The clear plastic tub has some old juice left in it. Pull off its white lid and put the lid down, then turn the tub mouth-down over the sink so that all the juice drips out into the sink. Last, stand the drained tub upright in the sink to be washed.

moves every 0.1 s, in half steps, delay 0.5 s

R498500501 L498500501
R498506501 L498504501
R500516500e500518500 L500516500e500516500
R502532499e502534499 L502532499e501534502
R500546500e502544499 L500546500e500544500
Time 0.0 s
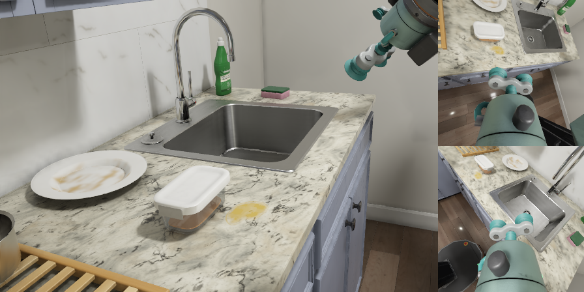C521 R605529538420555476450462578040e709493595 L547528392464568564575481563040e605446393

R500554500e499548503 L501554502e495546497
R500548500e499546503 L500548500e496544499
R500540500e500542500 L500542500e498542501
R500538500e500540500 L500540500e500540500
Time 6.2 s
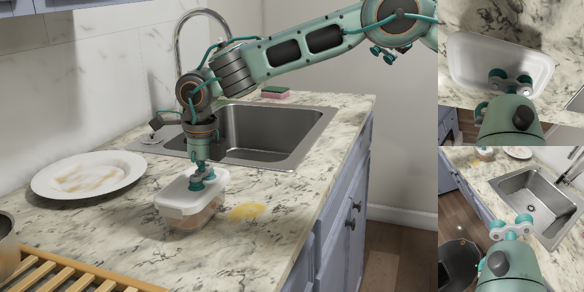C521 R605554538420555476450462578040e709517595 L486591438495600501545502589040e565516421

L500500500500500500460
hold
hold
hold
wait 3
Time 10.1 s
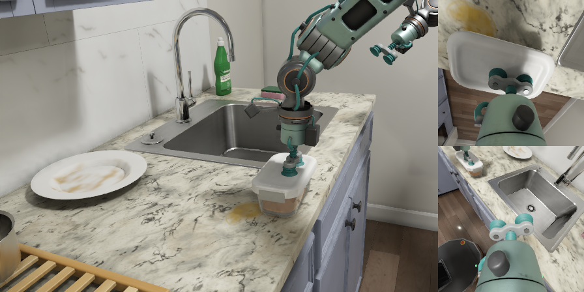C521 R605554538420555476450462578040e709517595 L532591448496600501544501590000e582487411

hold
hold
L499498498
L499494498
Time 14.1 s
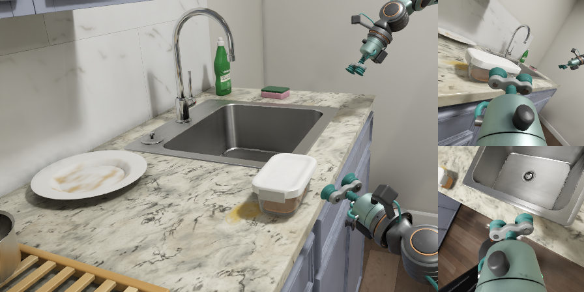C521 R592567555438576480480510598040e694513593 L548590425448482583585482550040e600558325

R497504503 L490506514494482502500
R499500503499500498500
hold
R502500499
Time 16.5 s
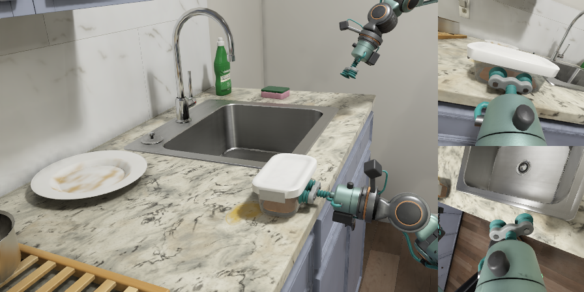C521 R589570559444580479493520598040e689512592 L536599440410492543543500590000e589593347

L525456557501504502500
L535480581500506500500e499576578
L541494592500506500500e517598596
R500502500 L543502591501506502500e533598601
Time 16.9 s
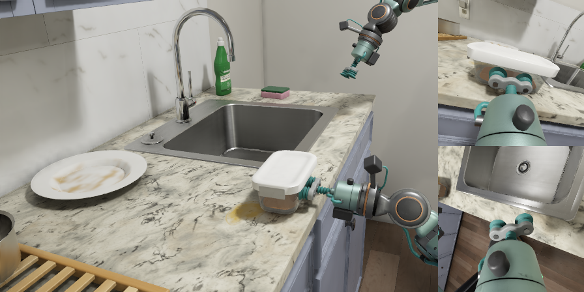C521 R589570559444580479493520598040e689512592 L536596440410493543543500590000e588592347

R499510496496504495500 L545502590501506502500e537586604
R495520491492506490500 L545504590500506500500e545578603
R491530486491508484500 L542504589500506500500e544562601
R491540484487510479500 L542504589501506502500e535542598
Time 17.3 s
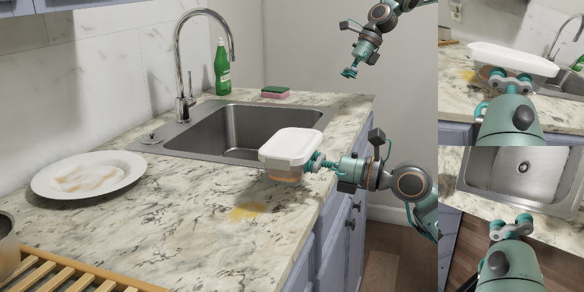C521 R589570558444580479493520598040e689512592 L541587452411492546546500589000e586600358

R489544480485512475500 L543504591500506500500e527528594
R489546480485512475500 L543502591500508500500e539526590
R489546480484512476500 L545504590500508500500e552528588
R489544480484512476500 L544504589500506500500e544518582
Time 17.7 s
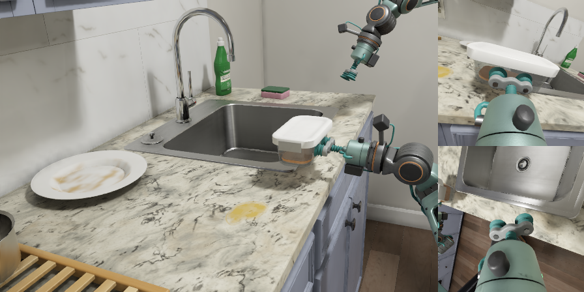C521 R589573558447582478496523597040e687512592 L551588472413492549549500587000e594619380

R490540482487510479500 L539502580500506500500e530504570
R491534486490508482500 L530502566e521500556
R492526490491506486500 L525502549500504500500
R495518491495504491500 L518500534
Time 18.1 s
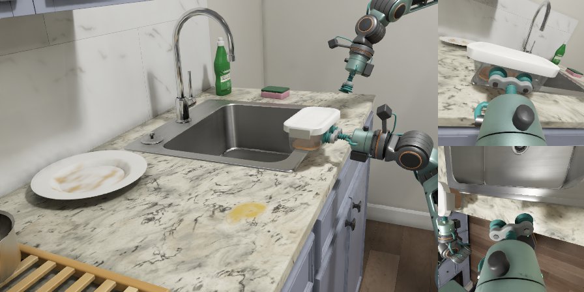C521 R586582554459587473508533594040e676513590 L560588491416492553553500585000e602627402

R498508494496502495500 L510500518
hold
R500500500500500500500
hold
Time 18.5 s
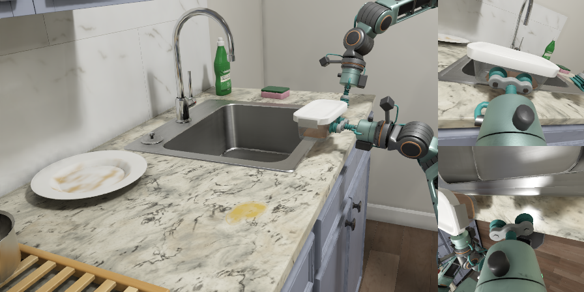C521 R584591550471590466521540589040e667516588 L569589509417492556556501583000e610630418

R499500498
R491504486
R482508472501498502500
R477506468
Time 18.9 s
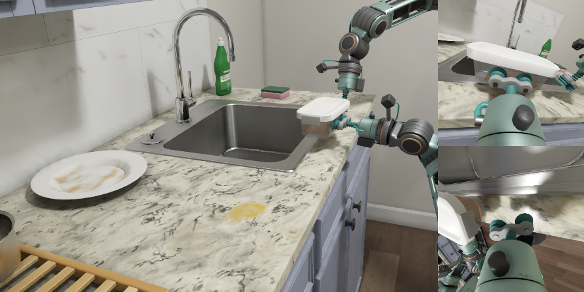C521 R584593549475590464525542587040e664518587 L571589513418492557557501582000e612629422

R480500471
R488492483
R496484493
R499476498
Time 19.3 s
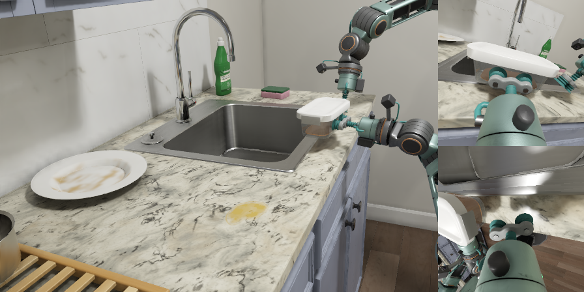C521 R583594547475590464525542587040e663518587 L571589513418492557557501582000e611629422

R500474500 L501500502500502500500
R499474498
R500480500 L500498500
R504488505
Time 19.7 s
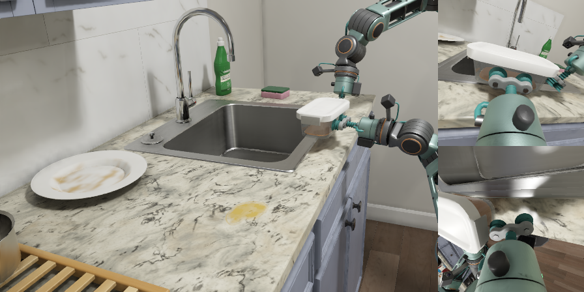C521 R579594542475590464524542588040e658518584 L571589513418492557557501582000e612629422

R508496512
R513500519
R516496524
R514480523509500495500 L496504493
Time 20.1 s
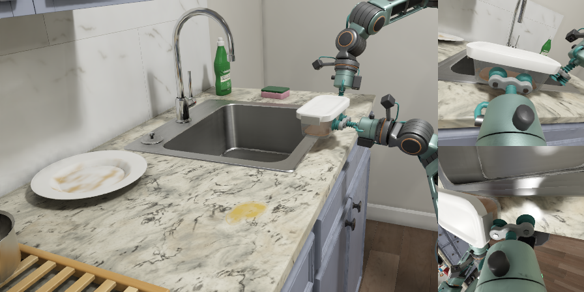C521 R579589542475590464524542588040e659515584 L571589513418492557557500582000e611629422

R508462518518496490500 L494506489
R500450506523494488500 L493512485502496499500
R492448494527492487500 L494522483498496501500
R482456478527492487500 L497528484
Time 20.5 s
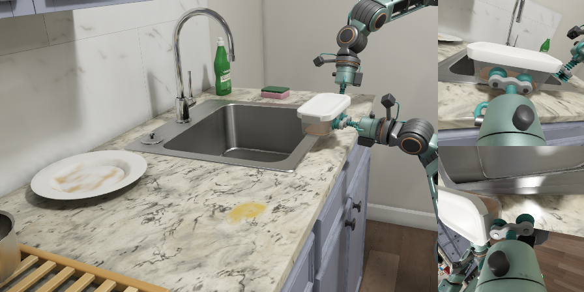C521 R580587543475590464523542588040e661514584 L572589514419492558559501581000e611629421

R472468459525492487500 L500530487495498504500
R461490441522492491500 L504530492
R456508424516492492500 L508528497
R457522415511492494500 L510524505493504504500
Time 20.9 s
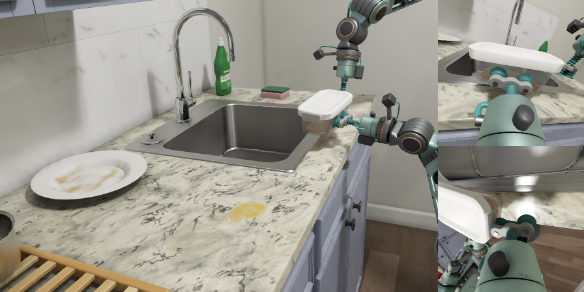C521 R581582544481595474522530593040e658507578 L572589515419490558559498581000e611629422

R460528417509494495500 L508522512491504505500
R465536432509498495500 L509520509
R470536447509498495500 L504516505
R484514472
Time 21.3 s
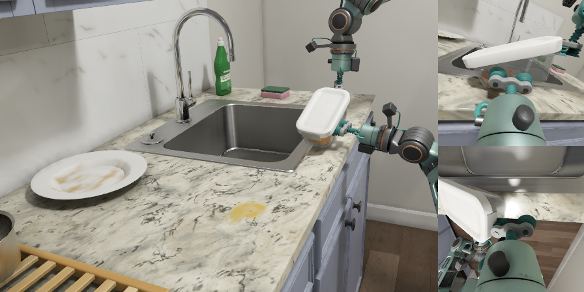C521 R576577536492599493519508598040e646498561 L571594512418489556556496583000e612630418

R499500492
L505498503
hold
L497502499
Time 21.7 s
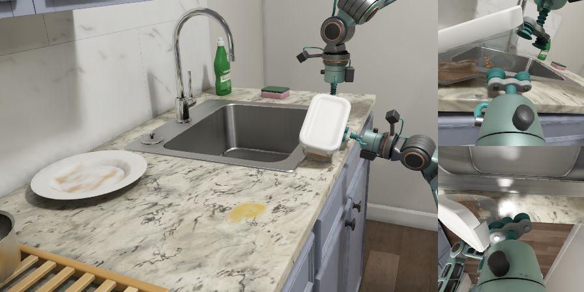C521 R569582521496600499516501599040e633500545 L573598512418488557557500582000e613631416

hold
hold
hold
hold
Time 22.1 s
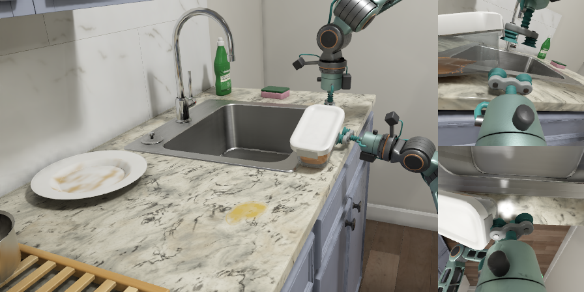C521 R567584517497600502515499599040e631501541 L573598512419488557558500582000e612631416

hold
hold
hold
hold
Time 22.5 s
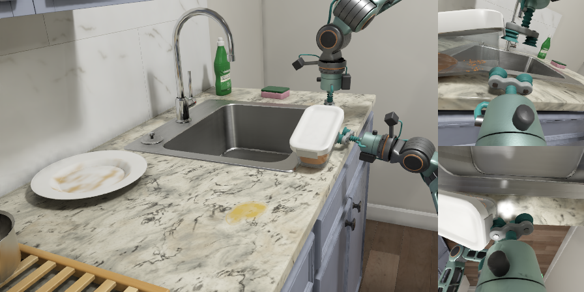C521 R566584517497600502515499599040e631501541 L573599512419489557558500582000e612631416

hold
hold
hold
hold
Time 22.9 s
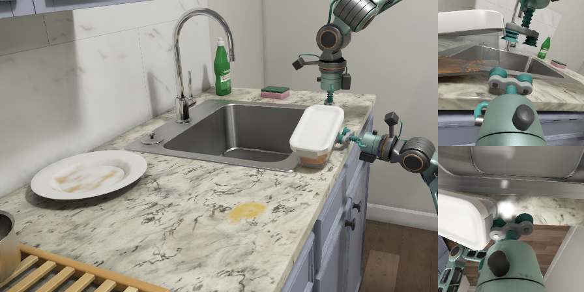C521 R566584517497600502515499599040e631501541 L573599512419489557558500582000e612631416

hold
hold
hold
hold
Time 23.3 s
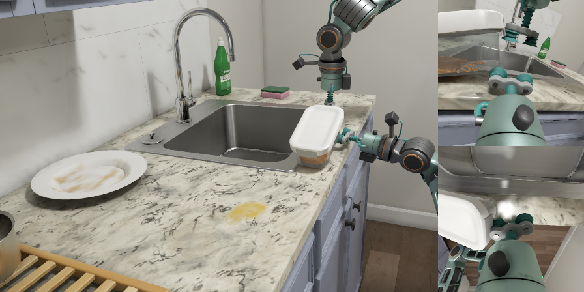C521 R566584517497600502515499599040e631501541 L573599512419489557558500582000e612631416

hold
hold
hold
hold
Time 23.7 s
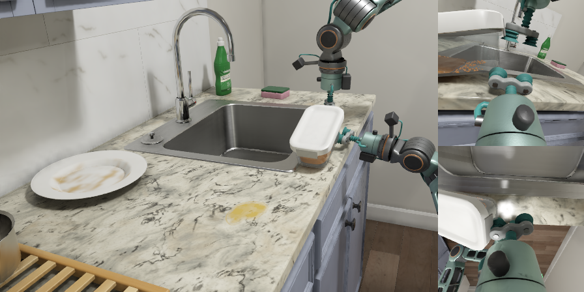C521 R566584517497600502515499599040e631501541 L573599512419489557558500582000e612631416

hold
hold
hold
hold
